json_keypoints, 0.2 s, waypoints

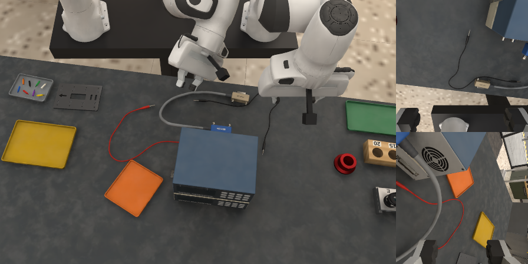R 519 42 219, 72 -40 -57, 29 -56 77, 46. L 619 309 304, 0 0 -100, 0 -100 0, 80. Camera 1071 33 1046, -44 4 -90, 3 100 3
{"right": {"points": [433.2, 90.0, 287.4, 509.7, 60.3, 193.8, 529.0, 23.0, 244.8]}, "left": {"points": [619.0, 308.8, 424.2, 619.0, 258.8, 304.2, 619.1, 358.8, 304.2]}}

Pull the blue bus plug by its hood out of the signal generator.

{"right": {"points": [426.9, 113.3, 253.6, 514.7, 82.6, 170.9, 532.2, 52.5, 227.0]}, "left": {"points": [618.9, 308.7, 424.2, 618.9, 258.7, 304.2, 619.0, 358.7, 304.2]}}
